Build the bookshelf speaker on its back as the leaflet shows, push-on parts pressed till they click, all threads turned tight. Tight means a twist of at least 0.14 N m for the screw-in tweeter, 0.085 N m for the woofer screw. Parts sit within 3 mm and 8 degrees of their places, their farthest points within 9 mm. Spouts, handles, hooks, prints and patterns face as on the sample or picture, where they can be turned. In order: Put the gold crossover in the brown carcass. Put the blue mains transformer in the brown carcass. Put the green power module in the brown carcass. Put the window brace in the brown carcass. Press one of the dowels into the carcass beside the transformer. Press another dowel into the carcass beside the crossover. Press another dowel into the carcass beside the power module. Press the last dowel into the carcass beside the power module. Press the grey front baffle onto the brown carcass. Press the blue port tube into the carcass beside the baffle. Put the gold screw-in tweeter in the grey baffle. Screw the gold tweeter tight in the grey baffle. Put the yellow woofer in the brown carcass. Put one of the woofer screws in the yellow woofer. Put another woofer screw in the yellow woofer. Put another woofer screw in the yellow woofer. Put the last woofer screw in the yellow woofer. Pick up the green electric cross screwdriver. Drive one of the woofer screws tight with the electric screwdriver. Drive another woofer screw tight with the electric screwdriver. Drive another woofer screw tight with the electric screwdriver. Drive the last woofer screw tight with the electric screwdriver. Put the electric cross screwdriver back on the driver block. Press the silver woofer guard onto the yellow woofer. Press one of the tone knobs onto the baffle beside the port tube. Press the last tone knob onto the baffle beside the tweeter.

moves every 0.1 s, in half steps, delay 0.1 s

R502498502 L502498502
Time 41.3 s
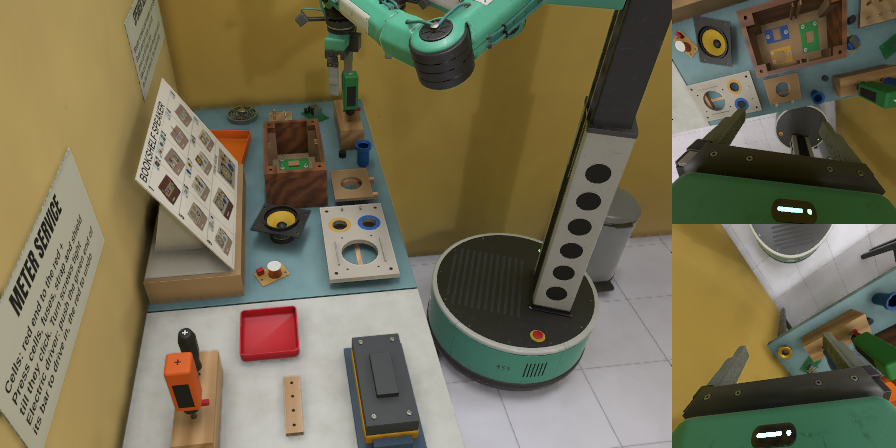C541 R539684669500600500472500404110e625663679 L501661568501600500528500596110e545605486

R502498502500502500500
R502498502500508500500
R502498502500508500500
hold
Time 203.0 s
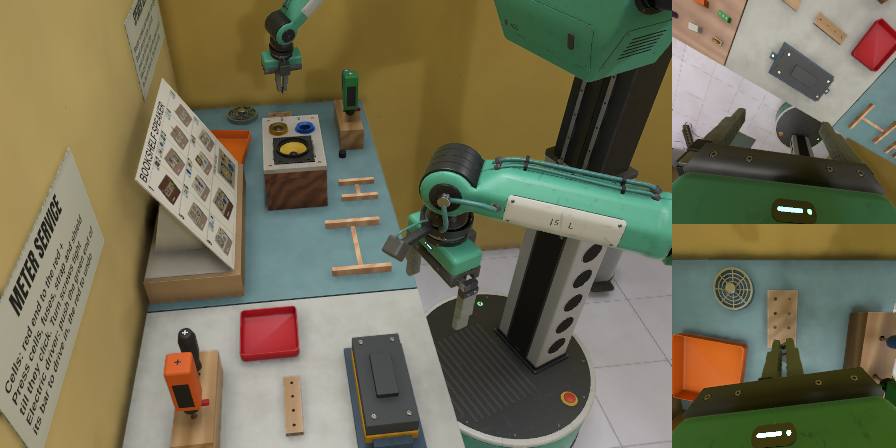C541 R454703642491596525595501530007e526589652 L536661394501600500453500588110e625606366

R508480381500506500500
R508482381498506500500e481530478
R508482381498508500500e477536472
R508482381500508500500e476546466
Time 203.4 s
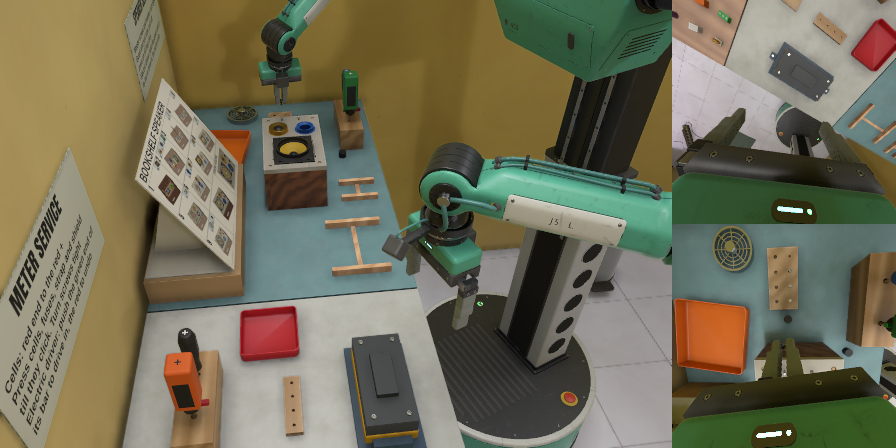C541 R455699616492597525597501526007e523593649 L536661394501600500453500588110e625605366

R510482381500506500500e473550461
R510480381500506500500
R510482381500506500500
R508482381500508500500
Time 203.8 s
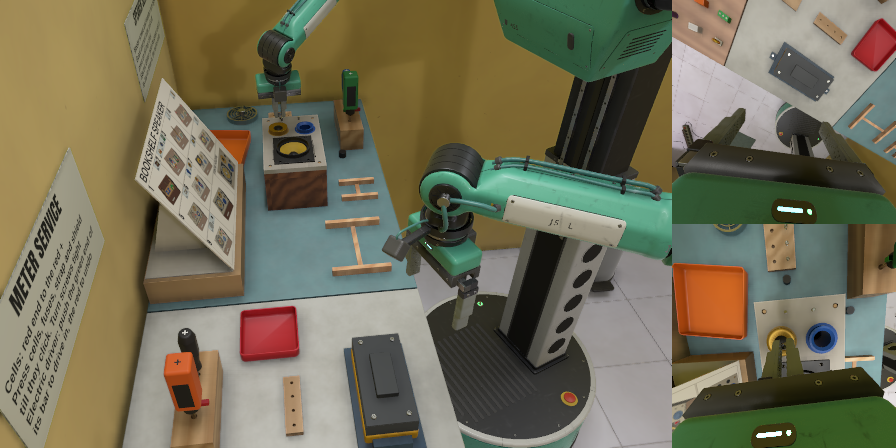C541 R457695590494597525598501520007e518603641 L536661394501600500453500588110e625605366

R509482383500508500500
R509488385500506500500
R511498391500506500500
R508516416500506500500
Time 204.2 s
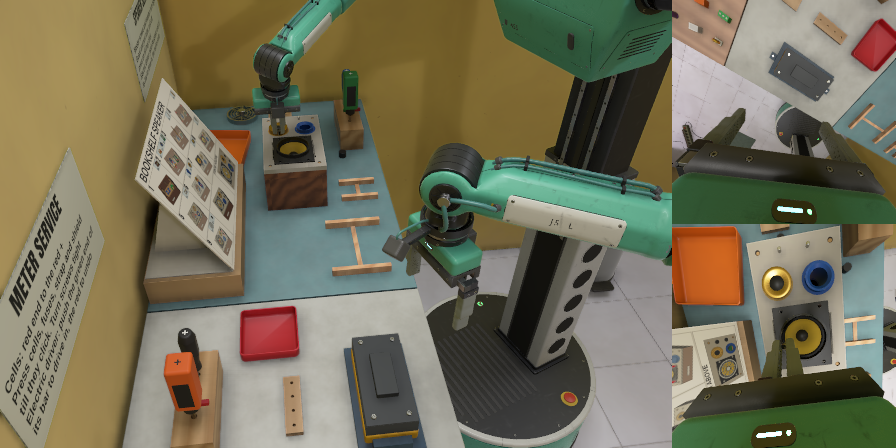C541 R459693564495596526599501515007e512615627 L536661394501600500453500588110e625605366

R506534443
R504542470498502500500
R502538491
R502522500
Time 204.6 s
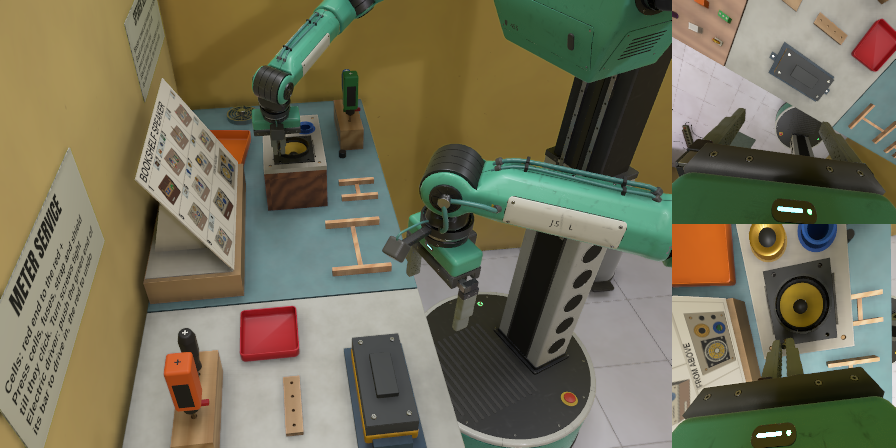C541 R460700553496597526599500512007e509623616 L536661394501600500453500588110e625605366

R502506502
hold
hold
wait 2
R501498504
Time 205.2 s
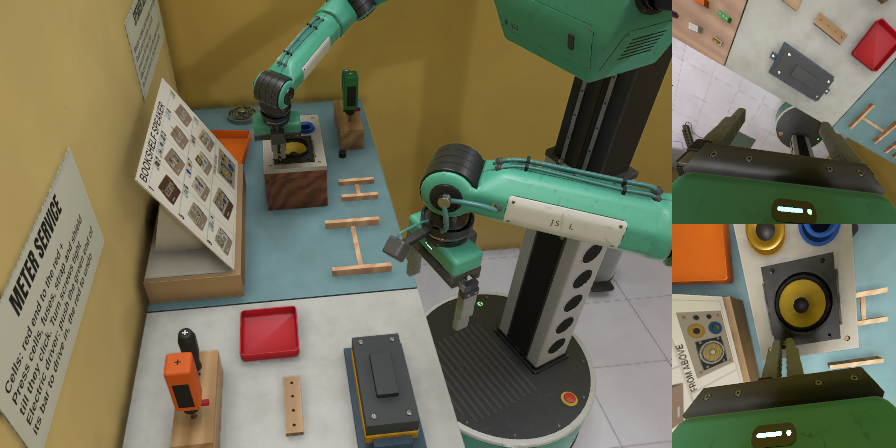C541 R460702553496597525599501512007e510624615 L536661394501600500453500588110e625605366

hold
hold
hold
R504504501
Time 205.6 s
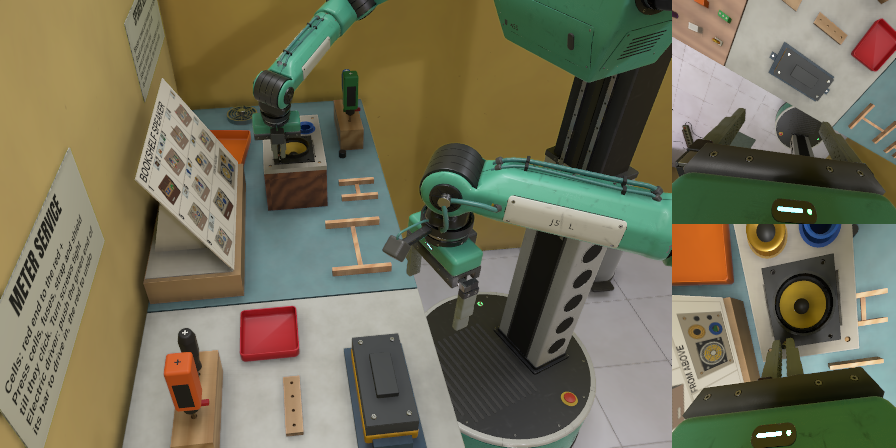C541 R460702553496597525599501512007e510624615 L536661394501600500453500588110e625605366

R504510501
R504510501
R502508502
R502508502
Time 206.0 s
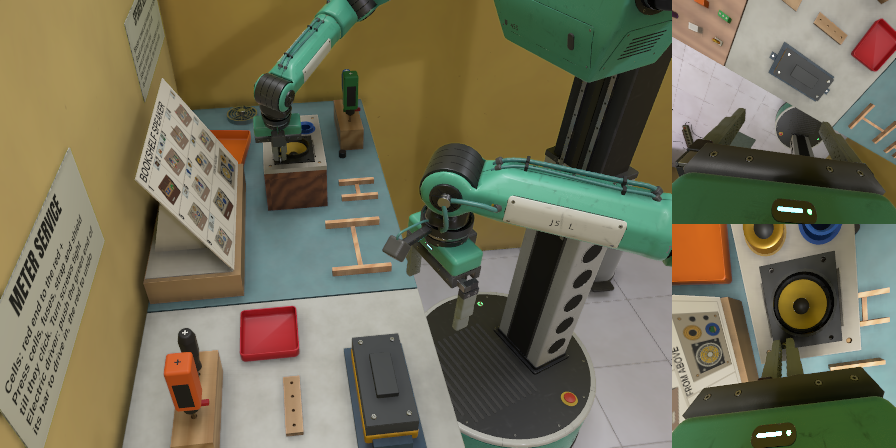C541 R460704553496597525599501512007e510625615 L536661394501600500453500588110e625605366

R502506502
hold
hold
R502502500
R502496500
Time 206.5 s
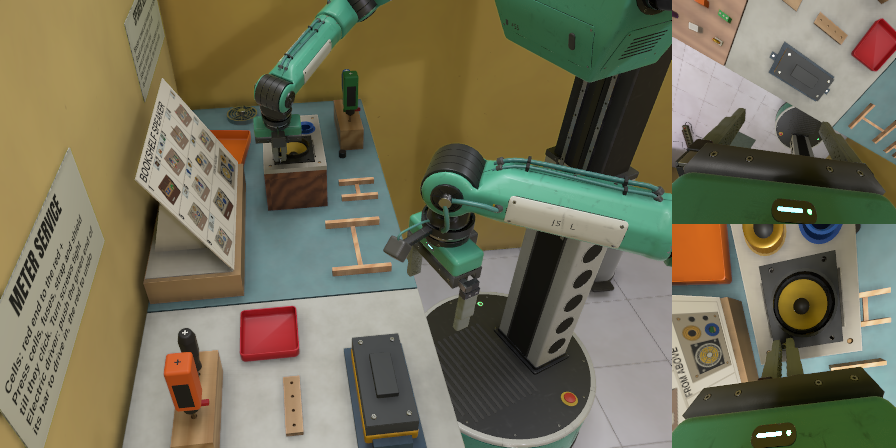C541 R460704553496597526599501512007e510625615 L536661394501600500453500588110e625605366

R502494500
hold
R502500502
R502504502
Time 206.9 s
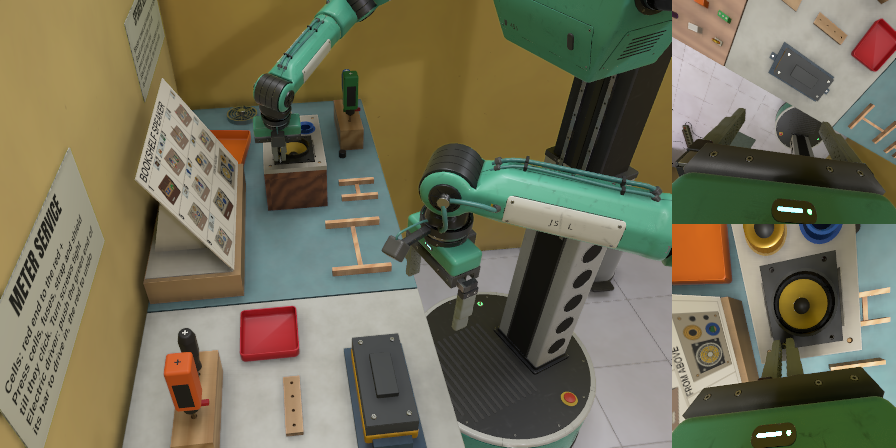C541 R460704553496597525599501512007e510625615 L536661394501600500453500588110e625605366

R502506502
R502506502
hold
hold
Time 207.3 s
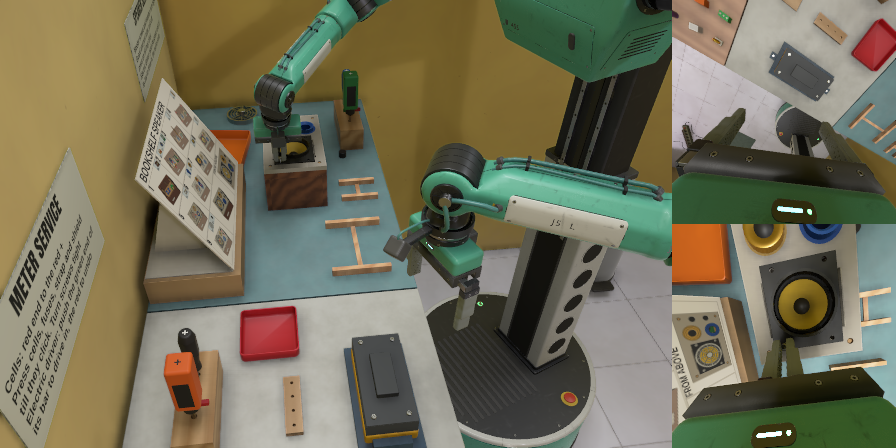C541 R460704553496597526599501512007e510625615 L536661394501600500453500588110e625605366

R504500501
R504496499
R502494500
hold
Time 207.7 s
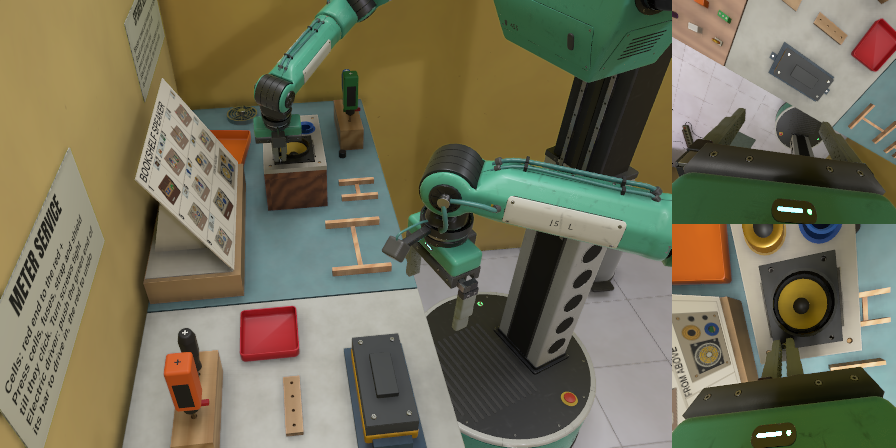C541 R460704553496597525599501512007e510625615 L536661394501600500453500588110e625605366

R502498502
R502502502
R502506502
R502506502
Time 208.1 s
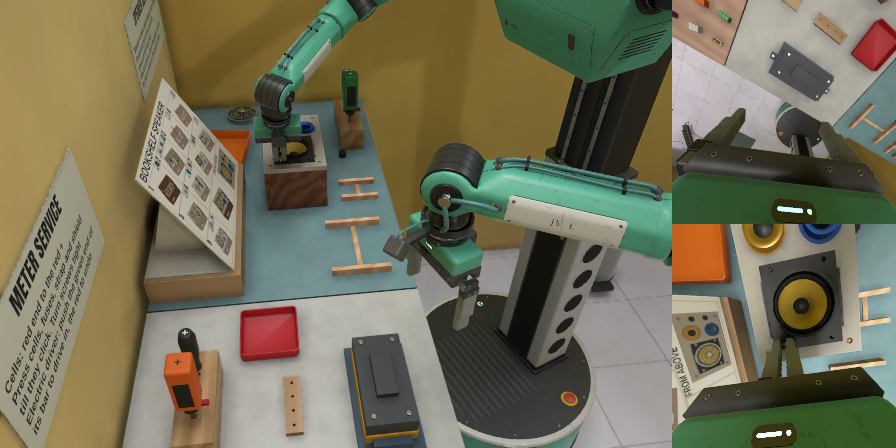C541 R460704553496597525599501512007e510625615 L536661394501600500453500588110e625605366

hold
R502500502
hold
hold
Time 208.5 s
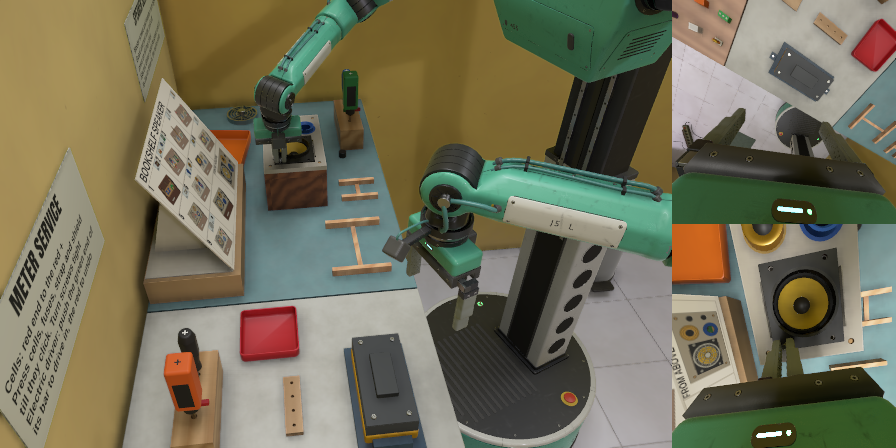C541 R460705553496597525599501512008e510625615 L536661394501600500453500588110e625605366

R502500502500502500513
hold
hold
hold
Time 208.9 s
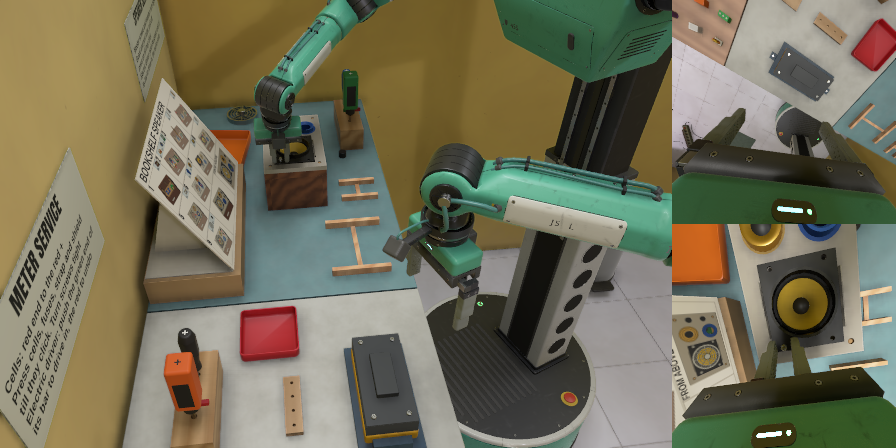C541 R460706553496597525599501511020e510626615 L536661394501600500453500588110e625605366

R502488502
R502472502
R502454510
R501442524498500498500
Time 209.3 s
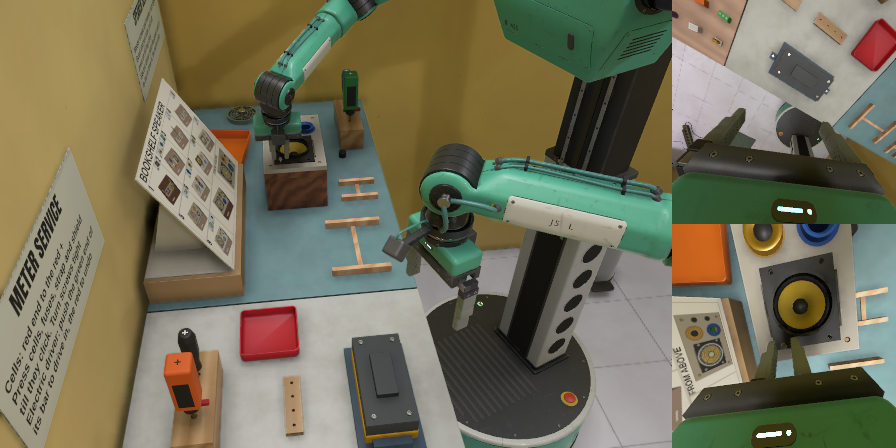C541 R460702553496597525599501511020e510625615 L536661394501600500453500588110e625605366

R498448546496500499508
R497464570494500499500
R497484589494500499500e521448565
R496500601494500499500
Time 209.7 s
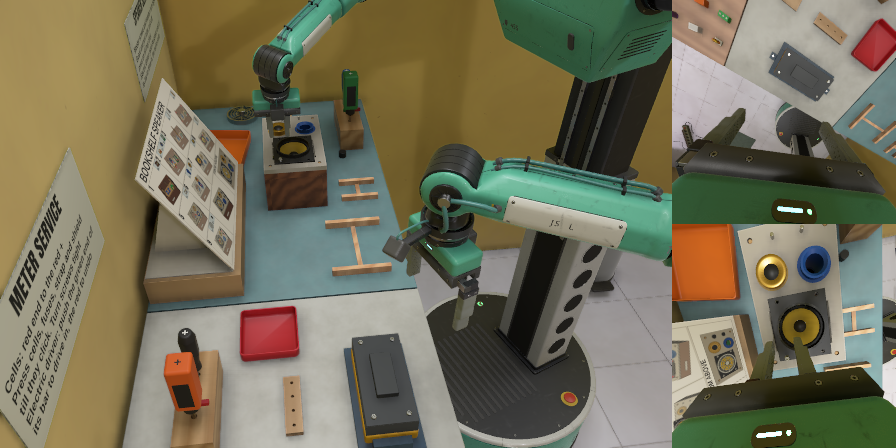C541 R459692565497598522599501512028e512617626 L536661394501600500453500588110e625605366

R496514610494500499500
R496518610492500500500
R495520608494500499500
R495520608494500499500
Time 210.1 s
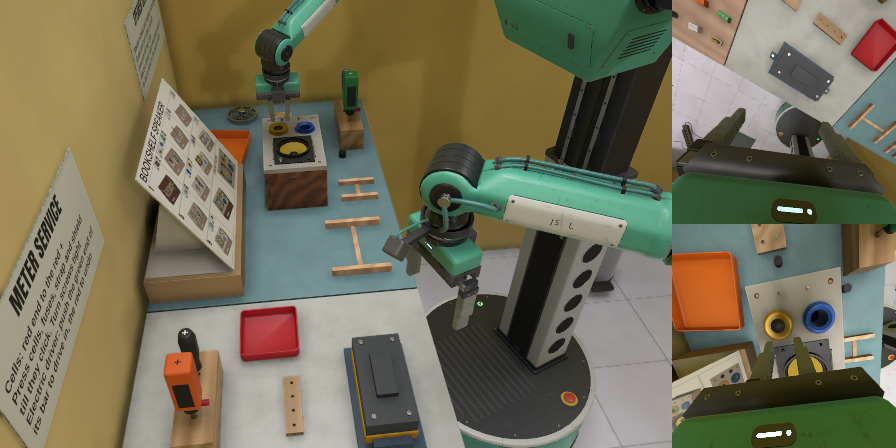C541 R458695589497599517599501512028e518605640 L536661394501600500453500588110e625605366

R497520607494500499500
R497520607494500499500
R497520607494500499500
R497518607494500499500
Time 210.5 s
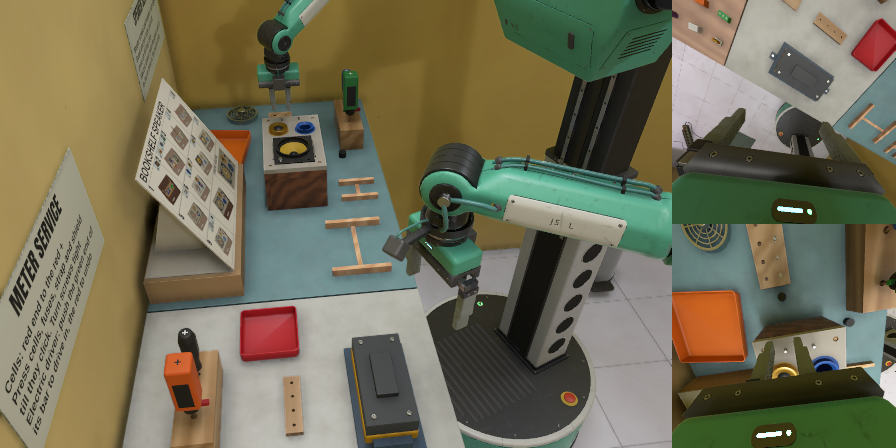C541 R456700613498599512599500512028e523596647 L536661394501600500453500588110e625605366

R497518607494500499500
R495520608494500501500
R497526605494500501500
R498534603494500499500
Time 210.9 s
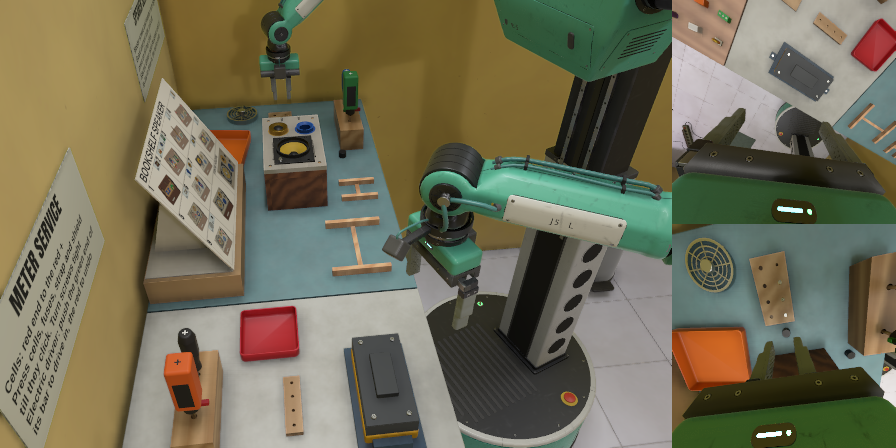C541 R455705637498600507599501512028e526592651 L536661394501600500453500588110e625605366

R500546590494500499500
R500560572494500499500
R500572547496500501500
R501582522498500500500
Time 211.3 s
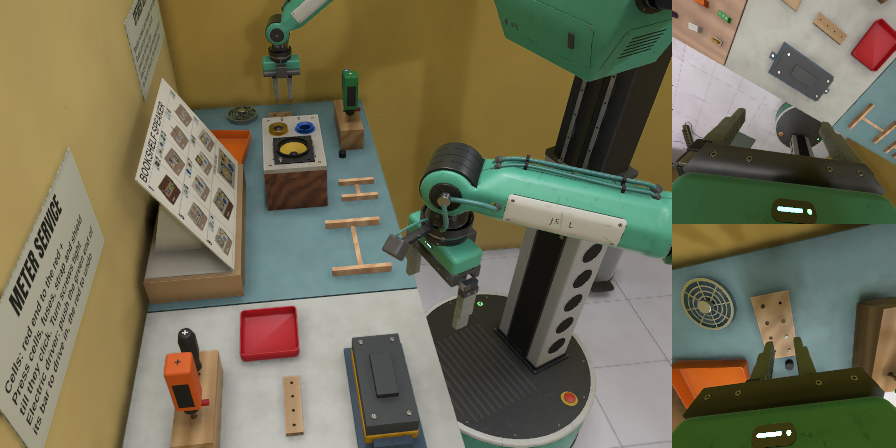C541 R454717656500600501599500511028e527602648 L536661394501600500453500588110e625605366

R501574506
R502554498
R503528495
R503510497
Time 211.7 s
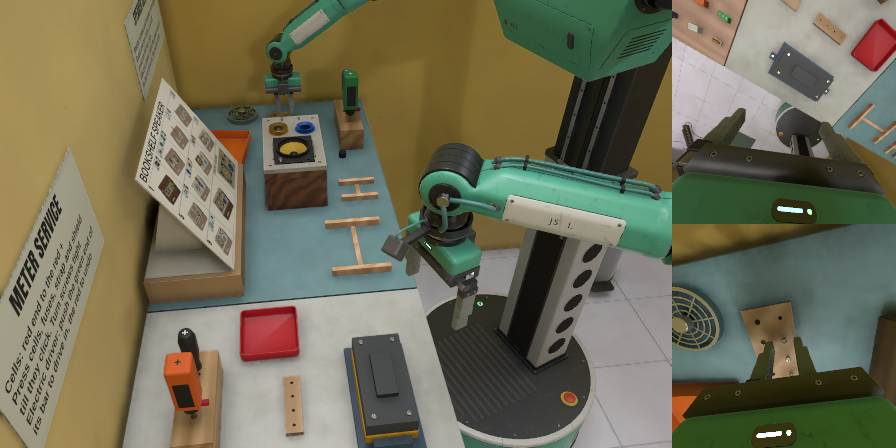C541 R454732658500600500599500511028e524618636 L536661394501600500453500588110e625605366

hold
hold
hold
hold
hold
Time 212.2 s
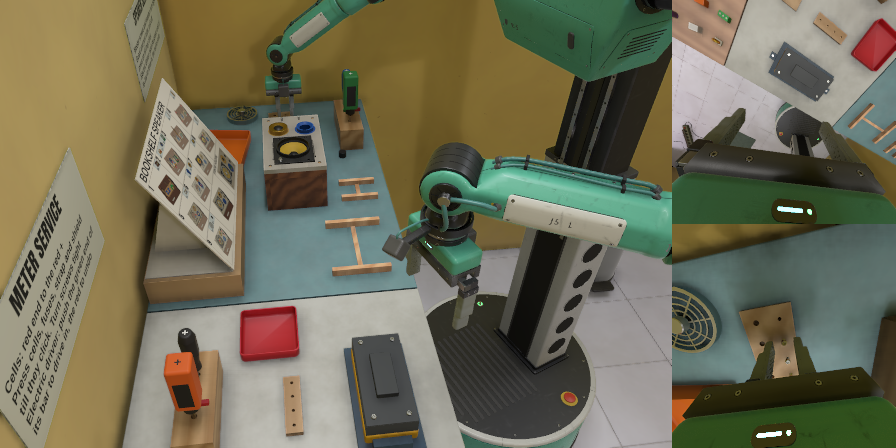C541 R454733658500600501599500511028e524620635 L536661394501600500453500588110e625605366

R502494498
hold
hold
hold
R503510497498500500500
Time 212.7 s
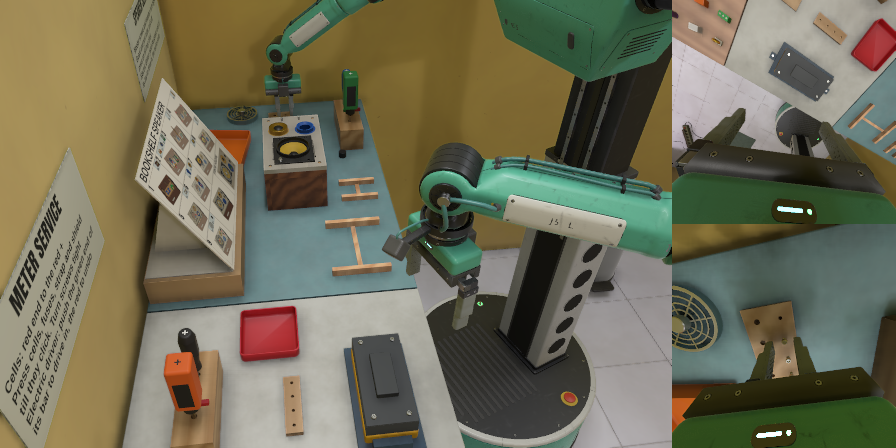C541 R454732658499600501599500511028e524620635 L536661394501600500453500588110e625605366

R503518497
R503504497
R502488500
R502496502
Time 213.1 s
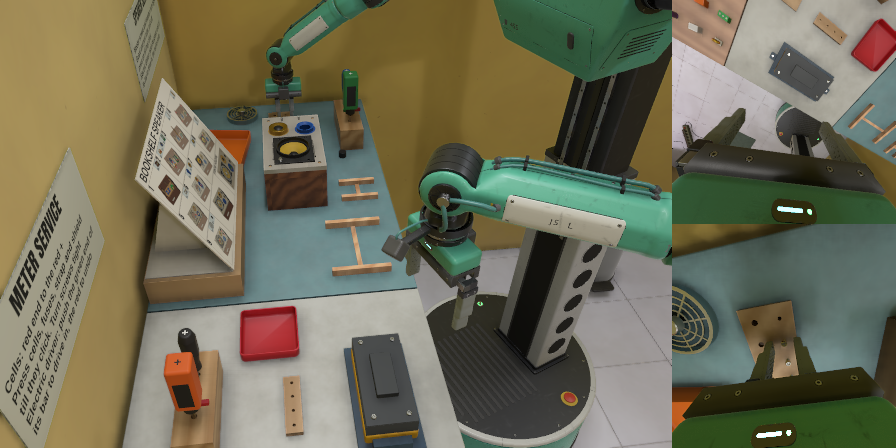C541 R454734658499600500599501511028e523622632 L536661394501600500453500588110e625605366

R504512499500500500471
R503512497
hold
hold
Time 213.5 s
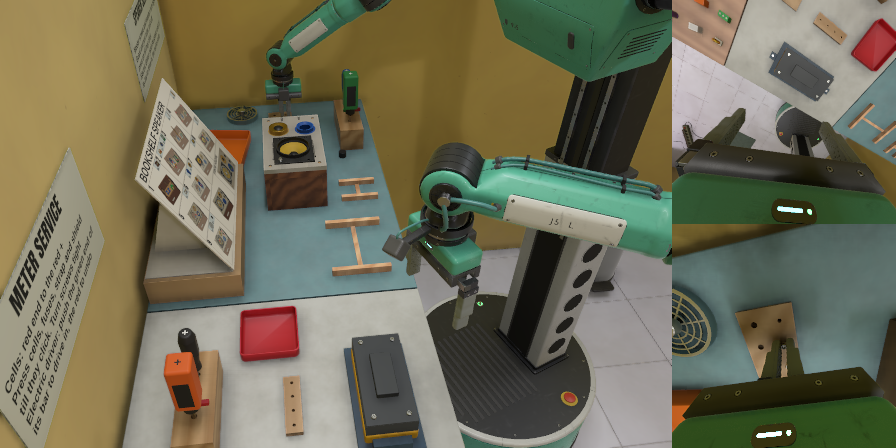C541 R454736658500600500599500511008e522624630 L536661394501600500453500588110e625605366

R504494499
R504478499
R502458500e510458543
R502428502e513430561
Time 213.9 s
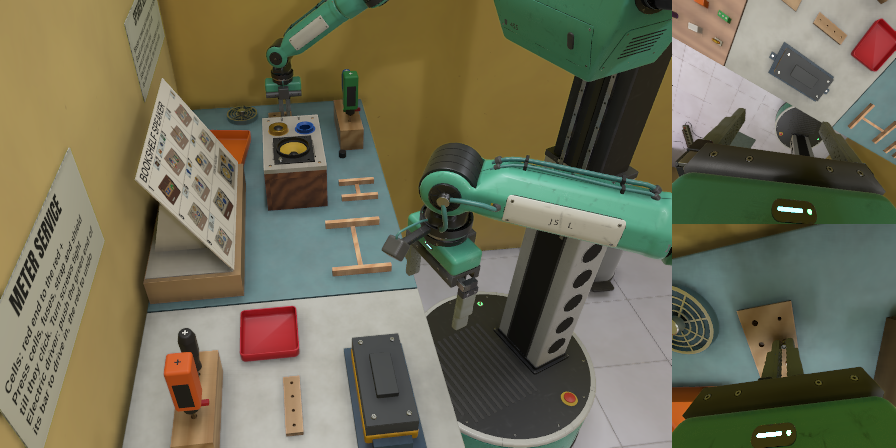C541 R454733658499600500599500512008e523622633 L536661394501600500453500588110e625605366

R505406497500498500500e519412567
R509402484500494500500e515408560
R511412467498490500500e508414545
R516426441498488498500
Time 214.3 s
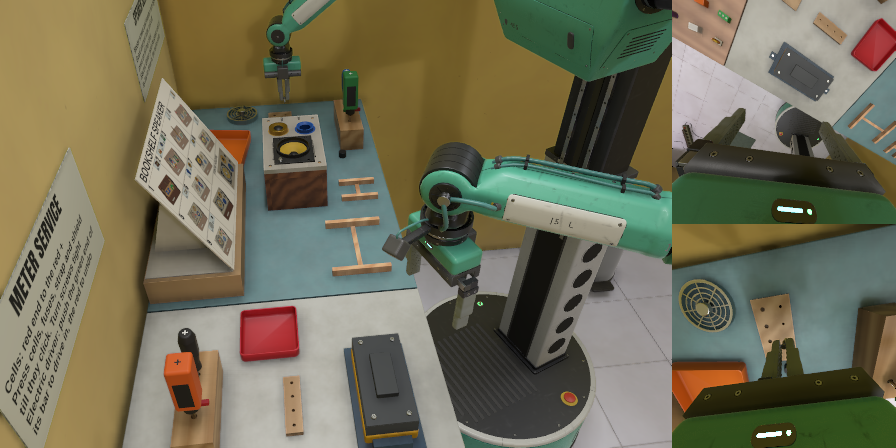C541 R454715655499600501599501515008e527603647 L536661394501600500453500588110e625605366

R519438418500486498500
R523454401500486500500
R526466394498486500500
R527474390498486500500
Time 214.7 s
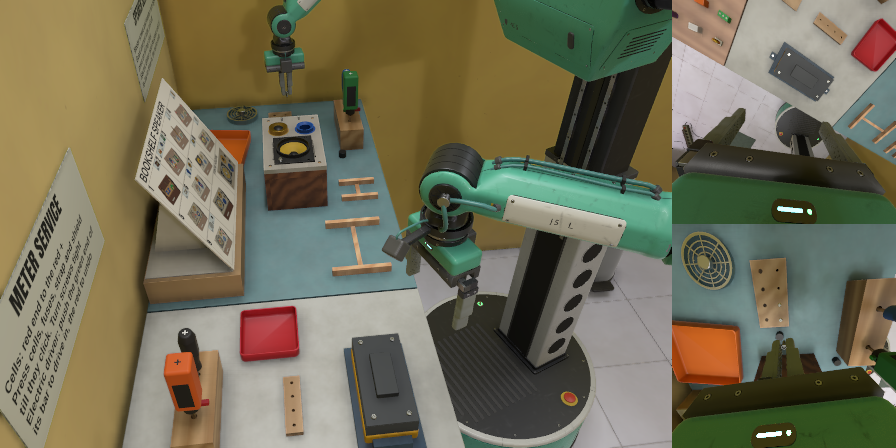C541 R458703636499600501597501525008e528588653 L536661394501600500453500588110e625605366

R527478390500486500500
R527480390500486500500
R527482390498484500500
R526480388498484500500
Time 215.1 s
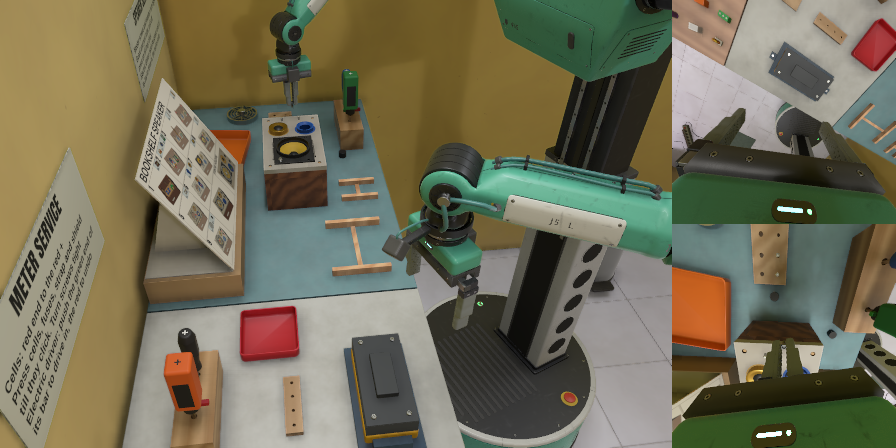C541 R464699612499600500594501535008e527587653 L536661394501600500453500588110e625605366

R529480389500486498500
R529480389500486498500
R527482390500486500500
R527480390500486500500
